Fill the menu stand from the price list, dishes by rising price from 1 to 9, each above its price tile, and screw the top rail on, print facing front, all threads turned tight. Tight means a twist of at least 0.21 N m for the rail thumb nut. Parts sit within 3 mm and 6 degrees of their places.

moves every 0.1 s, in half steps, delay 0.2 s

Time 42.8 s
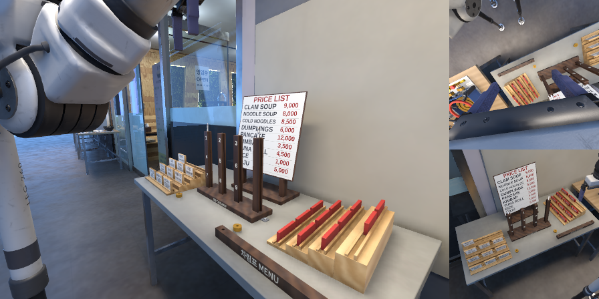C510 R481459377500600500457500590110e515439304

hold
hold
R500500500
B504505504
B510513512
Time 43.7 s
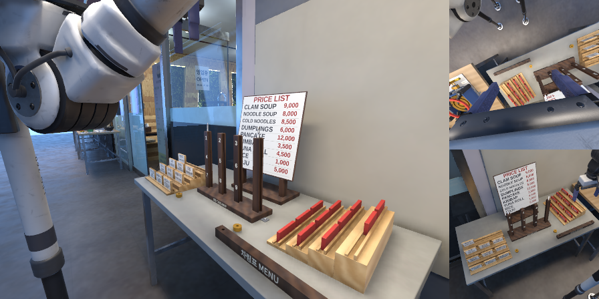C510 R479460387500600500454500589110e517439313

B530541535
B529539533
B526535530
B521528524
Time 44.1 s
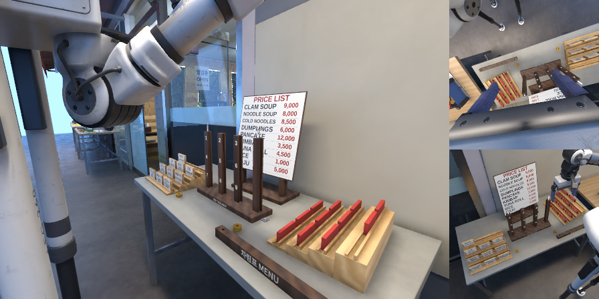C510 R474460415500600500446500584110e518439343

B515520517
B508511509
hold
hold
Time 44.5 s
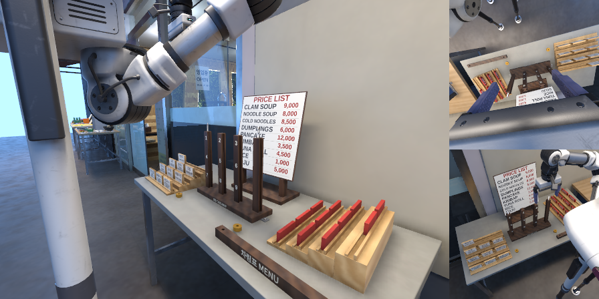C510 R469460434500600499441500580110e517439367

hold
hold
hold
hold
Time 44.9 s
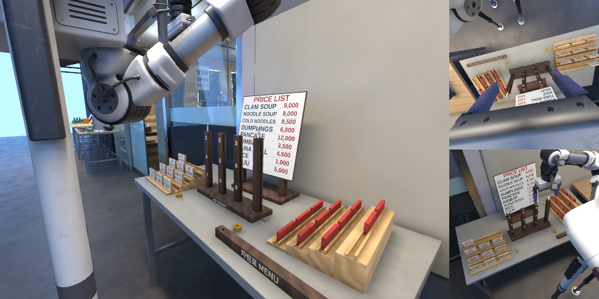C510 R469460433500600500441500580110e517439369

hold
R513508497500506500500
R530520495502512499500
R558538491505522497500
R579554486505532497500
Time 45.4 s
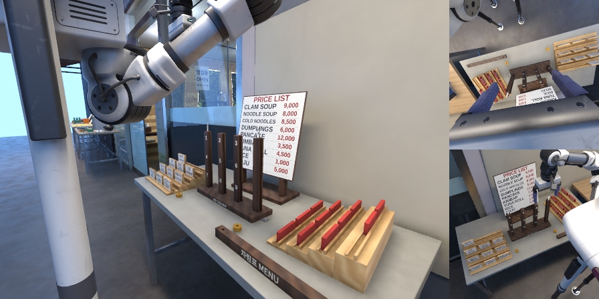C510 R470461433500600500442500582110e517439368

R599566482505542497500
R607572480505544495500e506552419
R612574479506546493500e500548420
R612572479506546493500
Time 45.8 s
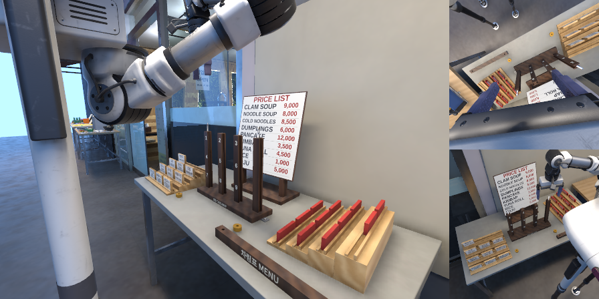C510 R487472431502600503463498593110e521448357

R612572479504546493500
R612574479504546493500e476514435
R612574477504546491500e471502440
R615572475502546490500e478506454
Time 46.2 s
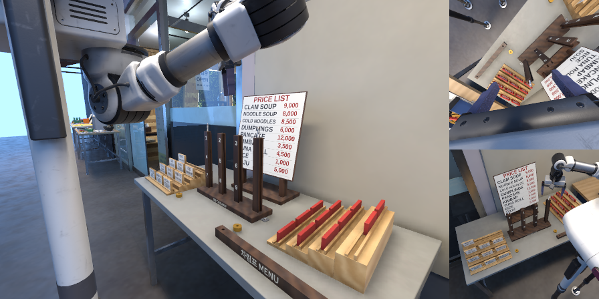C510 R506485427507600505490496599110e521458342

R614572477502546490500
R614576479502546490500
R605580479502544490500
R595588479502538492500
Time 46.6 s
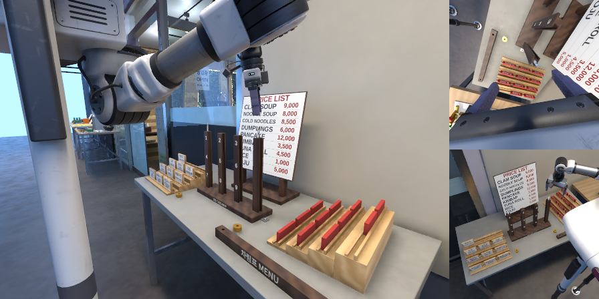C510 R531502422514599503525494596110e517460333

R573596484499530494500
R549598491499520496500
R525578498501510496500
R511552498
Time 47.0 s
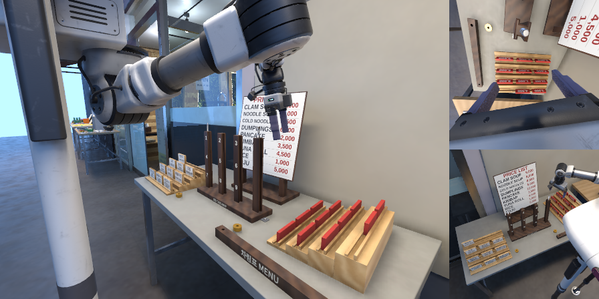C510 R547518419518598499546492588110e518467331

R502524499
hold
R500500502
hold
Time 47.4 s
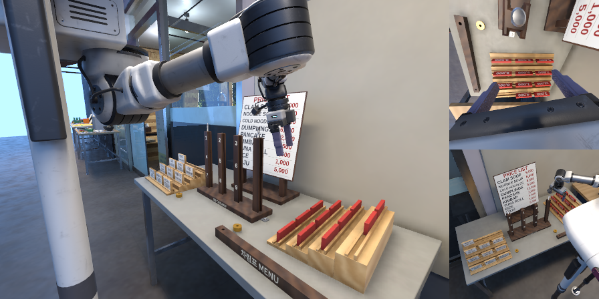C510 R550530418520598499550491586110e520472331

hold
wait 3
R507508496500512502460
R512520491500526502460
R524540483501550504460
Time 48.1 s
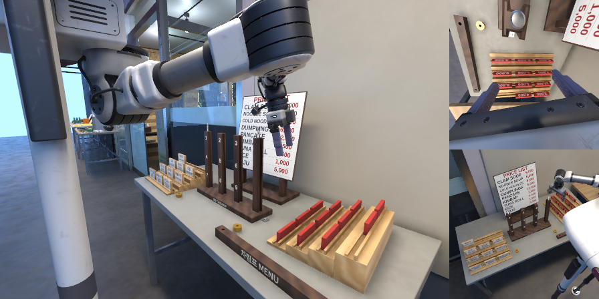C510 R550530418520598499550491586110e520472331

R535556475504572507500
R544570469506590510500
R547578468506596510460e511552505
R547580468508600508460
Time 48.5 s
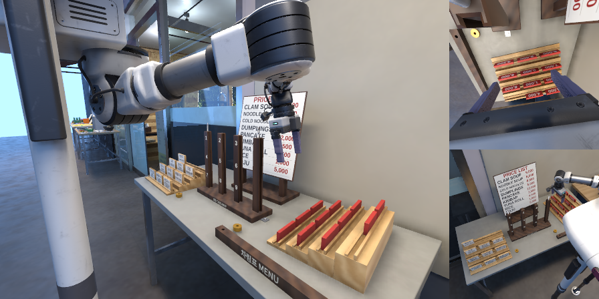C510 R553535416517598494569492572106e521474332

R548580468509600504461
R550578469510602502500
R550576471512600503500
R548574472512594501500
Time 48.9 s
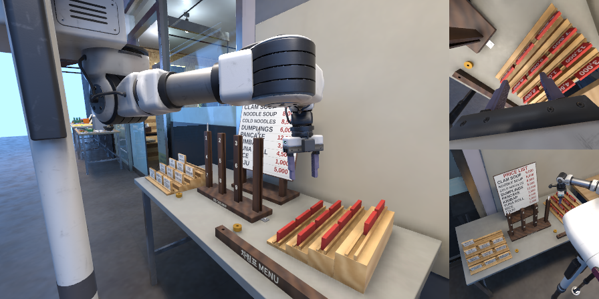C510 R564553409504600492600496503056e523485333

R543566475511584498500
R531548483507564497500
R521530488505542497500
R512514494
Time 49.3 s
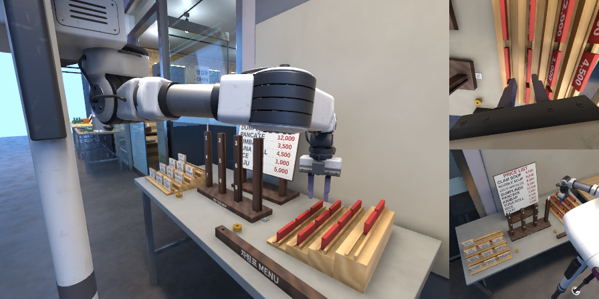C510 R572566404499600497585499447031e522495332

R502506499500506498500
R500500500
hold
hold
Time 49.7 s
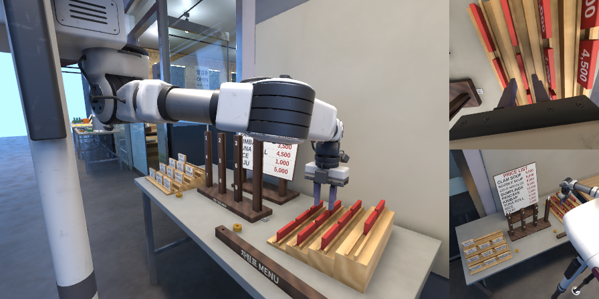C510 R576572402500600500569500427031e522498332

hold
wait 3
R500510502
R501522504
R501542506
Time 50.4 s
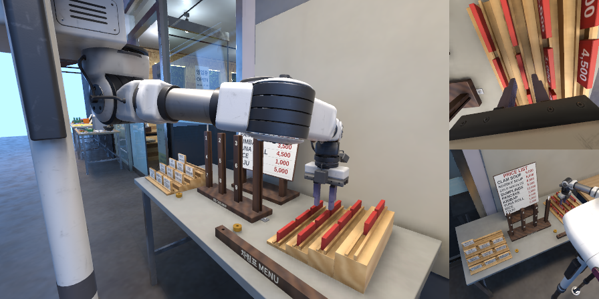C510 R576572402500600500568500427031e522497331

R501552504
R501548502
R500534500
R500516500500500500500
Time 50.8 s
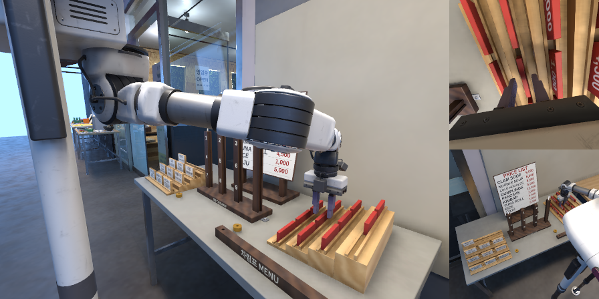C510 R576580403500600500569500427031e522501333

R500506500
hold
hold
R500500500500500500469
hold
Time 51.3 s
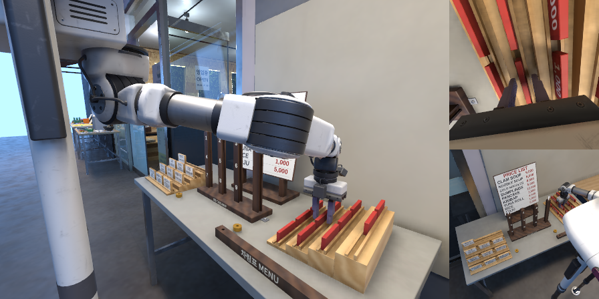C510 R576583403500600500569500427031e522503334

hold
hold
hold
hold
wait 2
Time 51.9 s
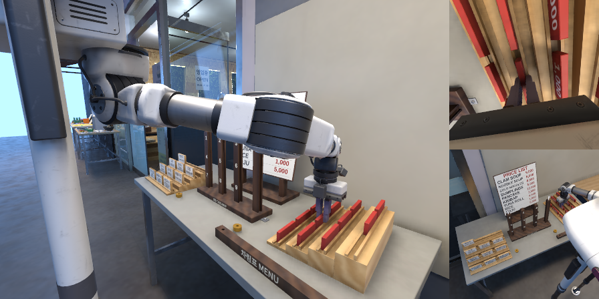C510 R576583403500600500569500427009e522503334

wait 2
R500482500
R500462502e497490493
R497426505500496500500e500470492
R492398515500492500500
R484378533500484500500
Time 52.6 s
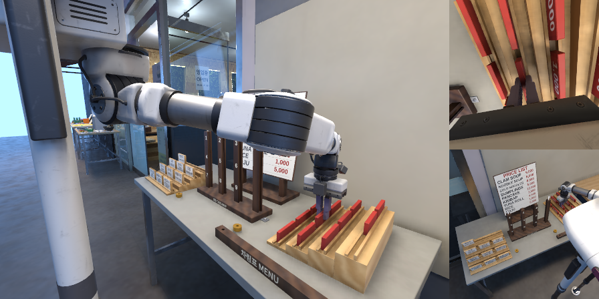C510 R576580403500600500569500427009e522502333

R473380553500474502500
R462394577500462502500
R454408594500452502500
R446420600500448500500
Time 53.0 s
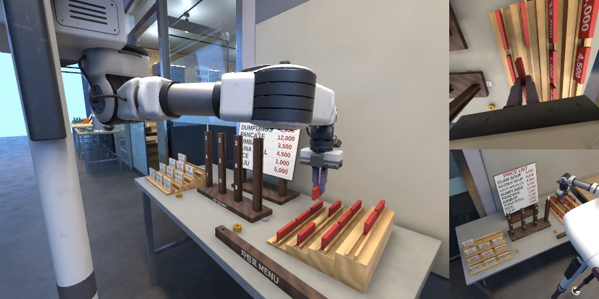C510 R573558409500600500576500435009e523491334

R438426600500446500500
R428426596500444500500
R421426593500444500500
R415428585500446500500
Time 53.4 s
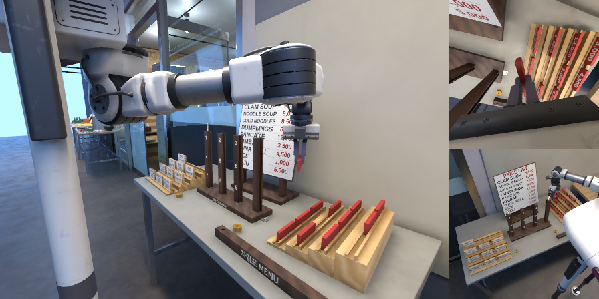C510 R563541428500600500594500465009e528482345

R410428578500446502500e511474560
R403428572500446502500
R396432566500448502500
R392432559500448500500
